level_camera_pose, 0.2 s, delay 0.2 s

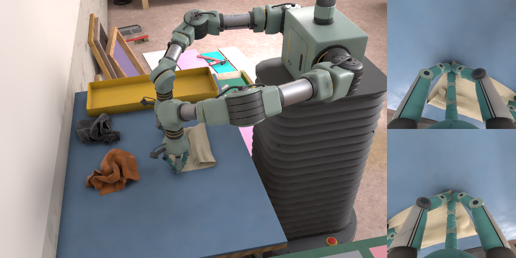R -147 945 1194, 0 100 0, 75 0 66, 2, tips 0 -11 147, 8 4 147, -6 3 148. L -104 945 979, 0 100 0, -95 0 31, 3, tips 0 10 147, 9 -4 147, -7 -4 147. Base. Camera 961, -3 62 78, 100 5 0
R463736548500600500575500566002t500500500i500500500m500500500 L474736495500600500405500531003t500500500i500500500m500500500 B500500500

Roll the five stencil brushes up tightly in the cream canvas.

R463737549500600500575500566011t500518491i476487485m520489485 L474737495500600500405500531006t500483490i479511485m519511486
